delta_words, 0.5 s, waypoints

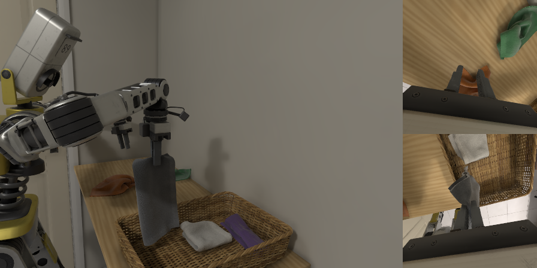R -125 247 762, 1 100 -1, 50 -1 -87, 8. L -384 369 1356, 20 98 -2, 82 -18 -55, 30. Base. Camera 532, 1 21 98, 100 -4 0

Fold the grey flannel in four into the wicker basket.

R down 12 tipaway 0 close 3 L right 0 B500500500
